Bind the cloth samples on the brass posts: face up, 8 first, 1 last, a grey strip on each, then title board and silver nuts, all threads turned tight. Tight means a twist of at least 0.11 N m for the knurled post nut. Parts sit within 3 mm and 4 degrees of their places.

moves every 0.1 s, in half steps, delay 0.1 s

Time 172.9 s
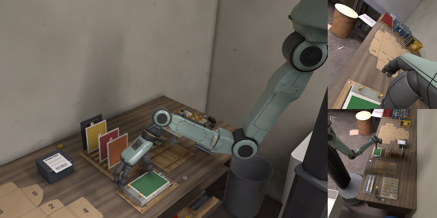C528 R478701470499600500419499442115t520487648i531625649m508625650r487548579e582669488

R481476524500514498500t500509501i500488501m500488500
R476468531500520500500t500511500i500490500m500489500
R473464537502524500500i500490500m500489500
R473464537502524498500t500506499i500490500m500489500
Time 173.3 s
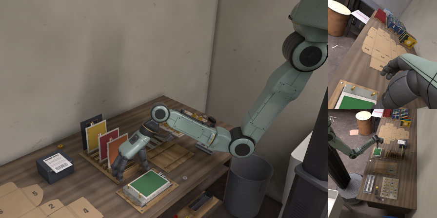C528 R474696475500600500413500451097t520496650i530612650m508612650r487548579e579668489

R471464537500524500500t500504499i500489500m500489500
R469464537500522502500t500507500i500489500m500489500
R471464537500522500500t500510500i500489500m500489500
R473462537502522500500t500511500i500489500m500489500
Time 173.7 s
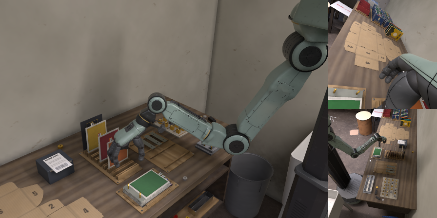C528 R468688483500600500406500467075t520504649i530598650m508598650r487548579e573665491

R473462537502522502500t500511500i500489500m500489500
R471464537500522504500t500511500i500489500m500489500
R471464537500522504500t500511500i500489500m500489500
R471466539502524502500t500511500i500489500m500489500
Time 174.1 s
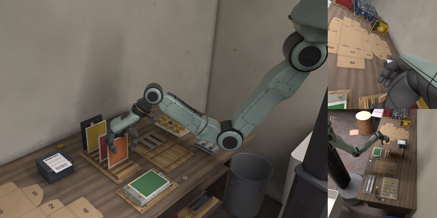C528 R463681490499600500402499482051t520516649i530586650m508586650r487548579e567662492

R471470541500524504500t500511500i500489500m500489500
R471478541499524506500t500511500i500494500m500495500
R469484543501524506500t500511500i500495500m500496500
R466492544501526506500t500511500
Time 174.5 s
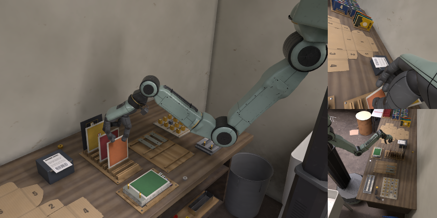C528 R455674500496600500400496502022t520531649i531572650m508571650r487548579e562659494

R466496546499526506500t500504499i500496499m500497499
R464496548499526508500t501514495i499492497m500492497r500500498
R466496548501526510500t500502500i500500499m500499500r500500501
R466496546501524510500t500507498i500498499m500498499r500500499
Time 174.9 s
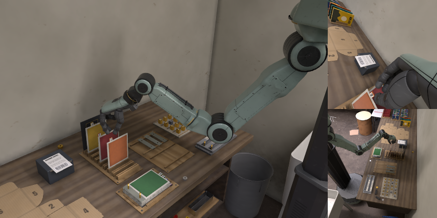C528 R449672509492600500402492519010t520540649i531568650m508569649r487548579e558656496

R466496544501524510500t501513496i499495498m500496498r500500497
R466496544501524510500t499497501i500503501m500503501r500500501
R466496546501524512500t500498501i500502501m500501501r500500501
R466496546501522512500t499492503i501505502m500505502r500500503
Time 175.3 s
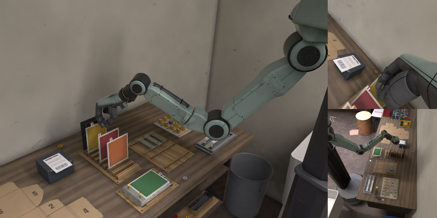C528 R440671521485599503409485539000t520551646i530565648m508565647r487548577e555654498

R468498546501522512500r500500501
R466498546501522512500m500502501
R466502544500522514500
R469506543500520514500
